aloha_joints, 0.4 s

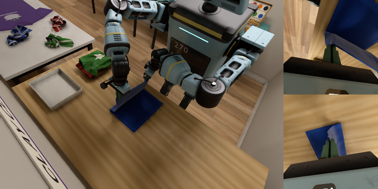R joints 121 20 -126 87 -75 60 -120, 528 -119 172, 6 0 -100, 0 -100 0, 3. L joints 99 3 -97 110 77 -70 -147, 297 -118 174, -1 -28 -96, 97 25 -8, 3. Torso joints 484. Base. Camera 857 270 844, -51 -37 -78, -68 73 10
[1.724, 0.049, -1.693, 1.914, 1.339, -1.222, -2.557, 0.03, 2.115, 0.341, -2.191, 1.522, -1.304, 1.043, -2.101, 0.03, 0.484, 0.000, 0.000, 0.000]

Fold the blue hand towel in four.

[1.671, 0.176, -1.742, 2.024, 1.236, -1.146, -2.553, 0.05, 2.057, 0.215, -2.197, 1.431, -1.331, 1.058, -2.045, 0.01, 0.484, 0.000, 0.000, 0.000]
